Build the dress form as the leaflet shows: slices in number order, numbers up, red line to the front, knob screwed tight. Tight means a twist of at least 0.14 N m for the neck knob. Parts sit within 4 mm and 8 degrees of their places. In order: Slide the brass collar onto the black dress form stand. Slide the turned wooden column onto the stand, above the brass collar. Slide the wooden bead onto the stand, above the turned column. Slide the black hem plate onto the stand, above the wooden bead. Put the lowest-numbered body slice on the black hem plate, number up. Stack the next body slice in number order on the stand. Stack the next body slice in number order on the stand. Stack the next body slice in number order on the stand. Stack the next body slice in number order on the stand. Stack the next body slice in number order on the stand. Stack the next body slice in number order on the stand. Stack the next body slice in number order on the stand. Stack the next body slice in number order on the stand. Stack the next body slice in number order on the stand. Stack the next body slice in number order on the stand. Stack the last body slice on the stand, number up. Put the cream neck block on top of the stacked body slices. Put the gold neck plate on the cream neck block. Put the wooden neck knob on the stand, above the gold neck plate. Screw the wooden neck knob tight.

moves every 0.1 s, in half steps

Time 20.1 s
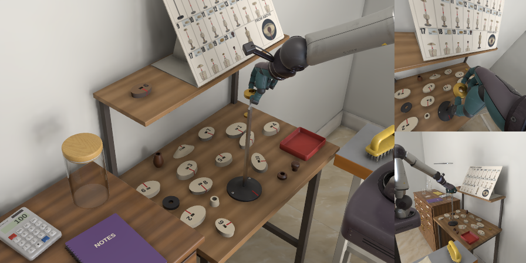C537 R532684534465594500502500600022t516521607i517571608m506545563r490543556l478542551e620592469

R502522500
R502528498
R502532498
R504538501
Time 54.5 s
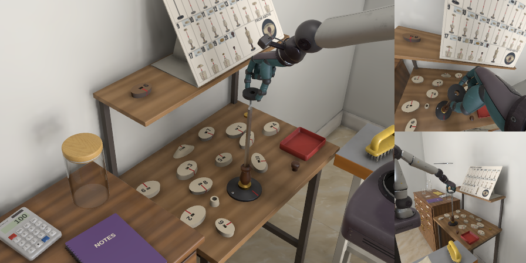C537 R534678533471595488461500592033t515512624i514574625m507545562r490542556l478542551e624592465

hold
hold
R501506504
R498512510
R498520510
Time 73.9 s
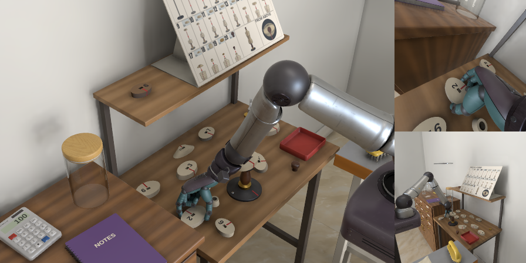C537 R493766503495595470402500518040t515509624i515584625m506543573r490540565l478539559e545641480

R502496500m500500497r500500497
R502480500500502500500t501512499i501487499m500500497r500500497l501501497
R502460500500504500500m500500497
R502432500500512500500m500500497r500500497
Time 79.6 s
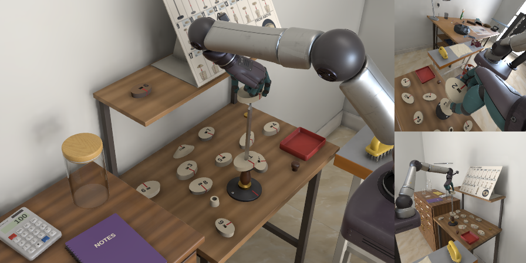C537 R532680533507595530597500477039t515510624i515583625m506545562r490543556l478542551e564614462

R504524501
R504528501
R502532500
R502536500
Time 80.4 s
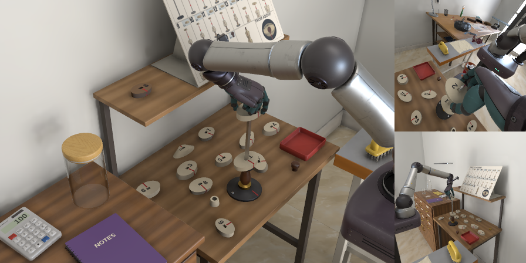C537 R532695533507595530597500477039t515510624i515583625m506545562r490543556l478542551e560618462

R502598500
R502608498
R502612498
R504616499
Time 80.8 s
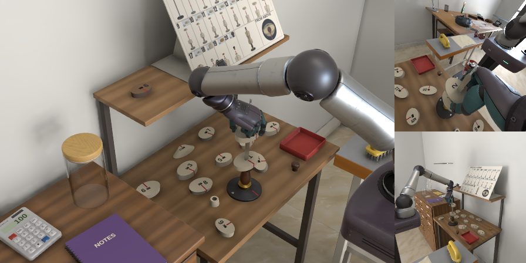C537 R532715533507595530597500477039t515510624i515583625m506545562r490543556l478542551e553625462

R504612501
R504598501
R502578500
R502554500
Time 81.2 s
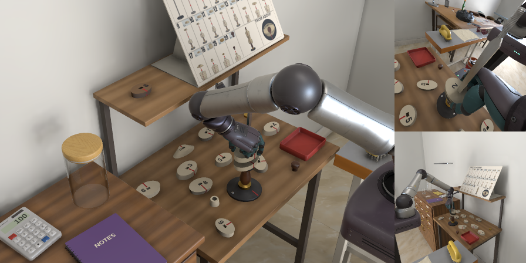C537 R532732533507595530597500477039t515510624i515583625m506545562r490543556l478542551e547634464

R502536500
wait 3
R502500498t501509500i501491500
Rt500503500i500497500
R503500496t500499500i500501500
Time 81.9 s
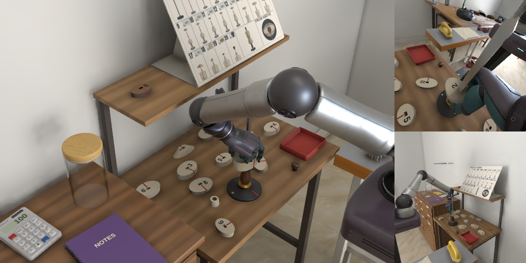C537 R532735533507595530597500477040t515510624i515584625m506545562r490543556l478542551e546637464

R501500494t500497500i500503500
R497500483500494500500t500495500i500505500
R493498470500486500500t500491500i500509500m500499505r500498504l500498504
R486498453500478500500t500493500i500507500m500498507r500499503l500499503
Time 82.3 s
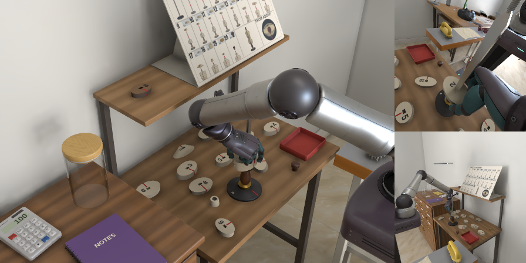C537 R531735531506595530598500480048t515504624i515589625m506545563r490542557l478541551e546636462

R477498437500470500500m500498508r500498507l501498506
R468500429500464500500t500499500m500500506r500500504l501500503
R460502428500458500500m500501505r500500504l500500503
R457508435500456500500r500500502l500500502
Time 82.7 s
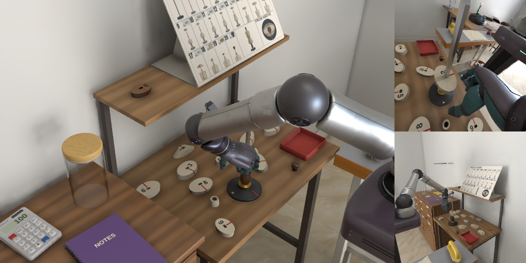C537 R525735519500595531600500501053t515500624i515593625m506543572r490541563l478540557e549634452

R455510447500454500500m500500502r500500502
R452514463500454500500
R451516477500454500500r500500502l500500501
R451518491500454500500r500499501e498508487
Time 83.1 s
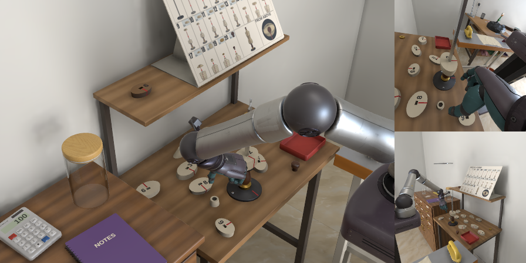C537 R518737512492595530597500525053t515500624i515593625m506544574r490541565l478540558e550634445

R452520506500454502500r500499501
R454524520500454502500l501499501
R455528533500454500500
R455528545500454500500
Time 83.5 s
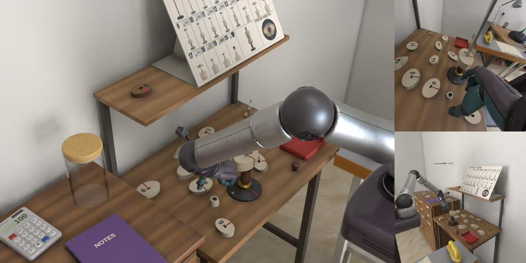C537 R507742514483595526584500554053t515500624i515593625m506544574r490540566l479539560e549637445

R458530553500454500500
R461528560500454502500
R464528563500454502500
R468526563500454502500
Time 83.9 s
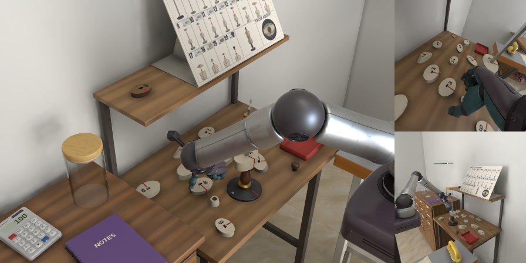C537 R500748524477595520565500576053t515500624i515593625m506544574r490540566l479539560e546640449

R470526564502454502500
R474522562502454502500
R477520559502454502500
R482514554500454500500
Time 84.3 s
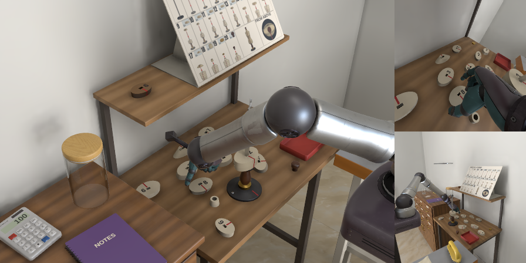C537 R494752535472595513542500591053t515500624i515593625m506544574r490540566l479539560e543642456

R485512548500454500500
R488508545500454502500
R488506543500454502500
R491504539500454502500
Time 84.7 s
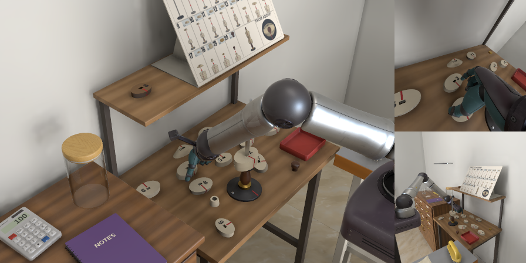C537 R491755543470595504515500599053t515500624i515593625m506544574r490540566l479539560e543642464

R493504537500454500500
R496502532500458502500
R497500528502464502500
R498500522500472502500
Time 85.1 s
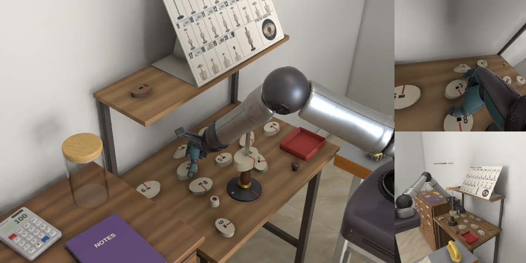C537 R490755548469595496488500599053t515500624i515593625m506544574r490540566l479539560e544641474

R499500516500480500500
R500498510500488500500
R501498504
hold
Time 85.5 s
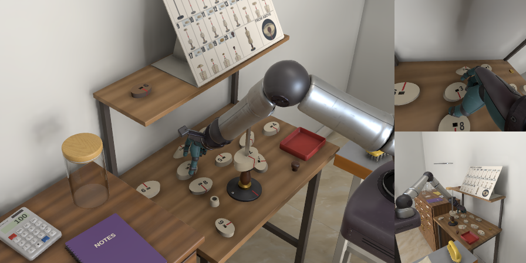C537 R489756550470595493479500598053t515500624i515593625m506544574r490540566l479539560e545640479

hold
R500508512
R498516522
R498526524
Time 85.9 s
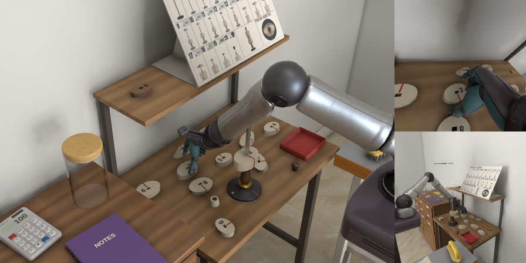C537 R489757553470595494479500598053t515500624i515593625m506544574r490540566l479539560e544642481

R499532516
R501534508
R501534504
R502526502
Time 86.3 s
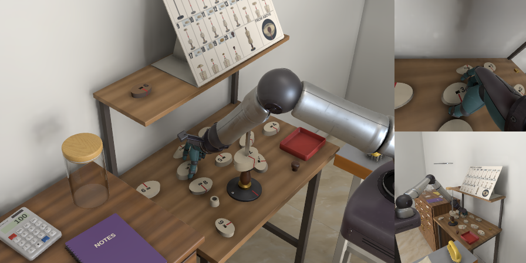C537 R489764554470595493479500598053t515500624i515593625m506544574r490540566l479539560e542647482

R502518500
R502510500
hold
hold
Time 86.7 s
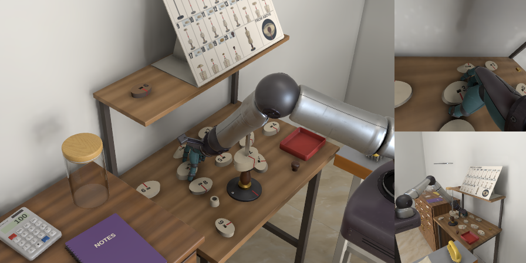C537 R488766555470595493479500598053t515500624i515593625m506544574r490540566l479539560e541650482

hold
Rt500506500i500495500
hold
Ri500495500
Rt499505500i500495500
Rt499505500i500495500
Rt500505500i500495500
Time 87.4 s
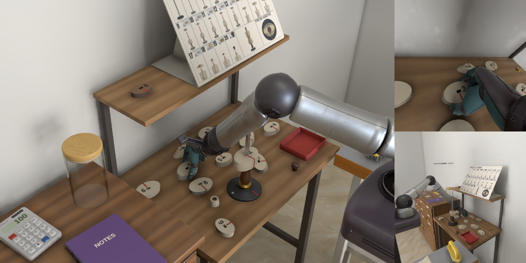C537 R488766555470595494479500598042t515508624i515586625m506544574r490540566l479539560e541650482

Rt500502500i500497500
Rt501506500i501493500m500500498r500500498l500500499
Rt501511500i501489500m500500497r500500497l500500497
Rt501512500i501488500m500500497l501500497
R502496498t501513499i501488499m500500497r500500497
R505480497m500500497r500500497l501501497
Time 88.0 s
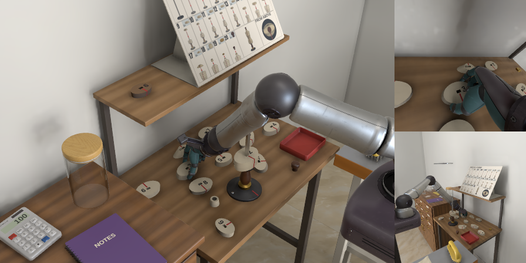C537 R488766555470595494479500598041t515509624i515585625m506544571r490540563l479539557e541650482

R506460491500502502500t500512499m500500497
R508436479500504502500m500500497r500500497l500500498
R513422464500506500500m500500497r500500497l500500498
R518408444500508500500
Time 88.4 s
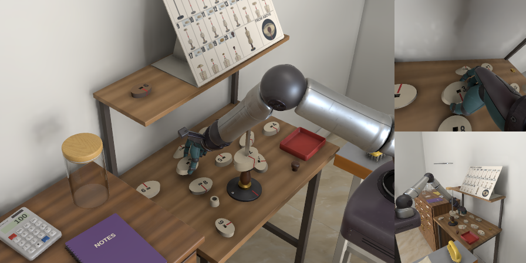C537 R489756551469595494481500598040t515509624i515585625m507544567r490540559l479539554e544641479

R525400431500510500500m500500497r500501498l500501498
R530394422500510500500
R535394421500512500500e569406435
R539394422498512500500m500501498r499501499l500501499e579408443
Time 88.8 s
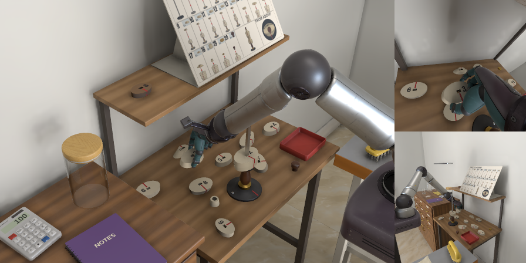C537 R494738538469595496487500599040t515509624i515585625m507544564r490541558l479540552e553626466

R541392428500510500500e588410453
R544388435500508498500e599412461
R547384441500508498500r500501499l500501499e607416473
R552382450e615422484
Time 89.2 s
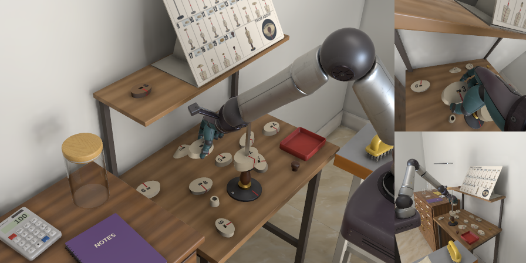C537 R501719527469595499493499600041t515509624i515585625m507545563r490542557l478542551e569610457

R555382457498506500500
R557380468
R557380476
R561378489500502498500
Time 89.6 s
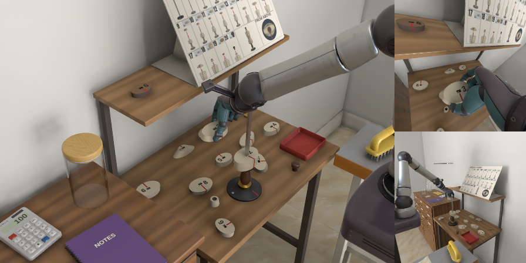C537 R508701520469595499496500600041t515509624i515585625m507545563r490542556l478542551e592598457

R567382502
R575392524
R579408545
R576442561500498500500
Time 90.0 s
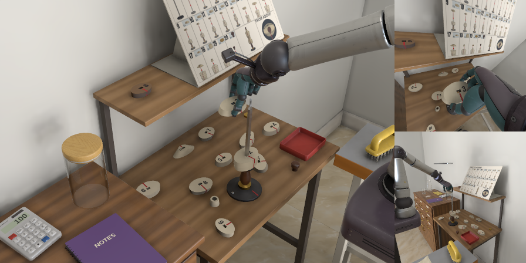C537 R520681521469595499497500600041t515509624i515585625m507545563r490542556l478542551e615592464

R567476565
R553504556500498500500
R539514542500498500500
R524512525
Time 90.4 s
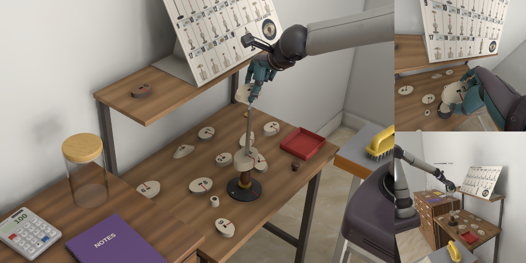C537 R531677531469595498495500600041t515509624i515585625m507545563r490542556l478542551e622592466

hold
hold
hold
hold
R500506500500498500500
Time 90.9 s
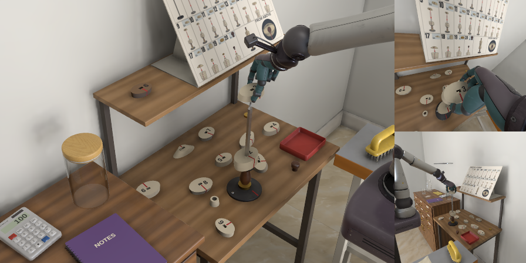C537 R533678533469595498495500600041t515509624i515585625m507545563r490542556l478542551e623592466

R500512502500496498500
R500518502500496498500
R502522502
R502528500500498500500
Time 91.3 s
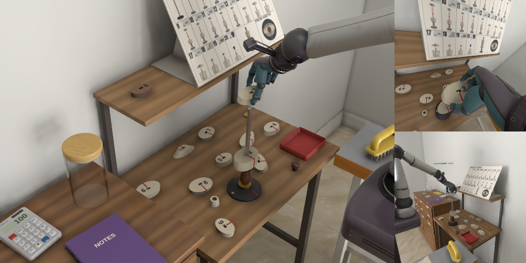C537 R533681534470595498493500600041t515509624i515585625m507545563r490542556l478542551e620592466

R502532500
R502538500
R504542501
R504554501
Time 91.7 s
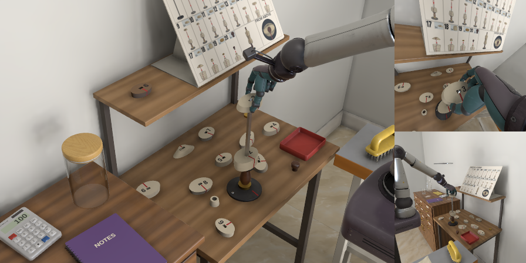C537 R533688534470595498492500600041t515509624i515585625m507545563r490542556l478542551e615592465

R502568500
R502586500
R502600498
R502602498
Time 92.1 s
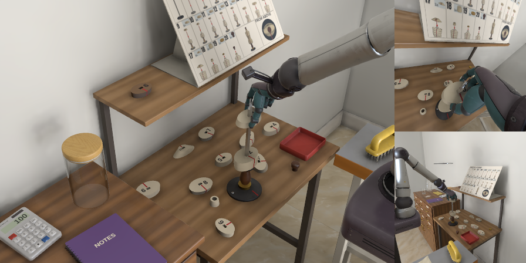C537 R533700534470595498492500600041t515509624i515584625m507545563r490542556l478542551e601595462

R502598498
R502594500
R504592501
R504584501
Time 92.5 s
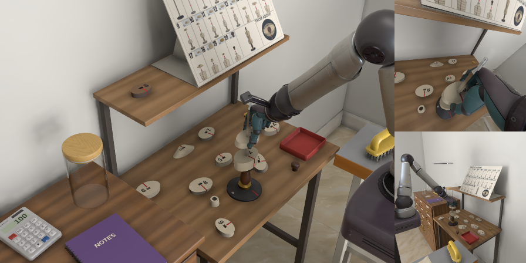C537 R533719534470595498492500600041t515509624i515585625m507545563r490542556l478542551e578604456

R504572501t502512500i500488500r500501500
R504552501
R504534501
R502516500
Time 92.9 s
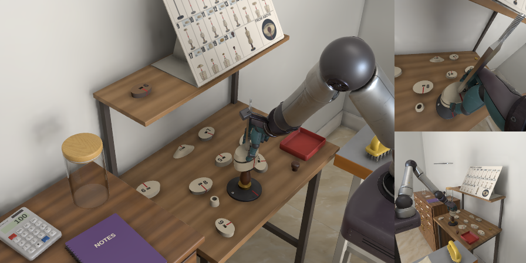C537 R533730534470595498492500600040t516509625i514584625m507545563r490543556l478542551e565614452

R502506500
hold
Rt499512499
hold
Rt499509500i501491500
Rt500503500i500497500
R504502501t501499500i500501500
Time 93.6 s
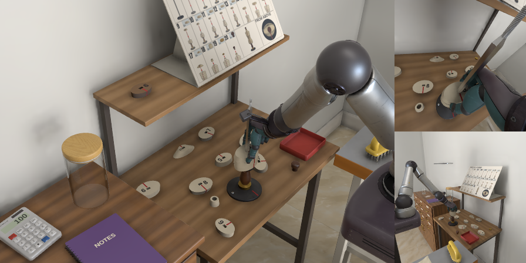C537 R533731534470595498492500600041t516509625i515584625m507545563r490543556l478542551e564615452

R506502499t501497500i500503500
R508502501t500495500i500505500
R517498507500494500500t499493500i500507500m500499505r500499502l500498503
R529494518500488500500t499496500m500498507r500498506l500499503
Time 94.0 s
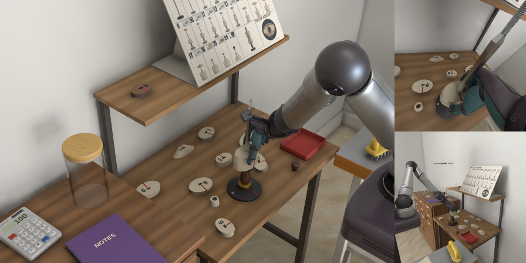C537 R534731534470595498491500600049t516503625i514590625m507544564r490543556l478542551e564616452

R543492534500478502500i500502500m500498508r500499504l501498506
R552496550500472502500m500500506r500499503l501499503
R554502575500466500500m500501504r500500502e482508600
R548510594500462500500m500501503l500500502e474524621
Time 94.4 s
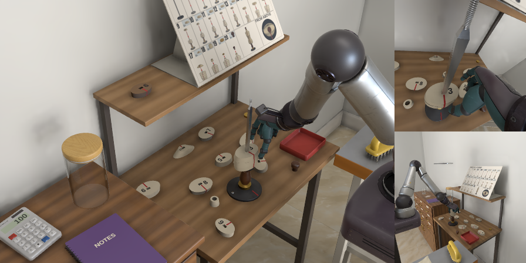C537 R542731542470595493476500597051t515502625i514592625m507543572r490541561l479540556e563615464

R541518609500460500500r500500502e469542637
R538526615500458500500r500500502e474556646
R535530618500460502500r500500502l500500502e482566645
R536534616500462502500r500500502e492572643
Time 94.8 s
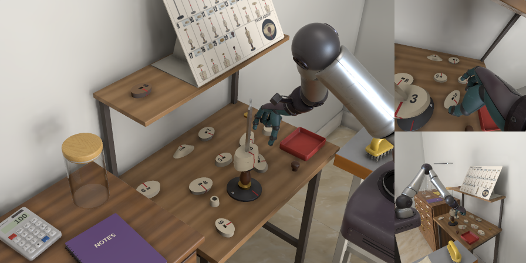C537 R548734559473595487455500589051t515502625i514592625m507544574r490541564l478540558e559623488

R538538615500462502500e503578639
R538542615500462500500r500499501l501499501
R540544613500462500500r500499501
R541546611500462500500
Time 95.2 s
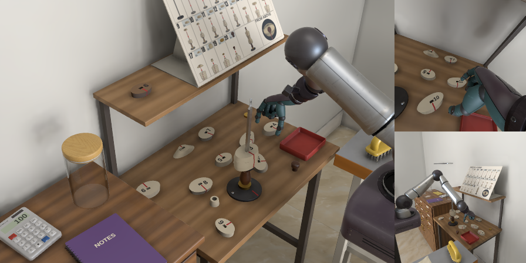C537 R555742581478595479433500574051t515502625i514592625m507544574r490540566l479539560e561637512

R544548607500462502500
R544548604500462502500
R540544595502466502500
R536538582502470500500
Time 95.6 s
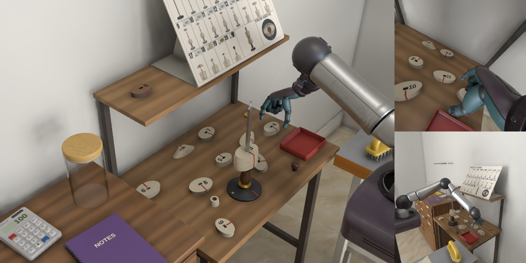C537 R562750598482595474419501559051t515502625i514592625m507544574r490540566l479539560e571654532

R527530562502476500500
R522522545500482500500
R514512525
hold
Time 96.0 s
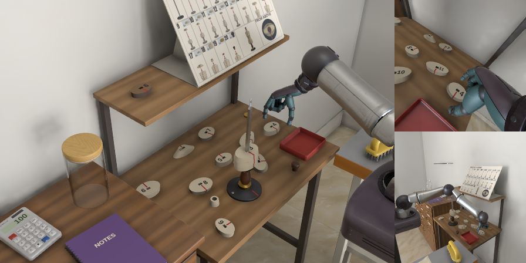C537 R567756609486595472411501546051t515502625i514592625m507544574r490540566l479539560e579664541

hold
R498498498502500500500
hold
hold
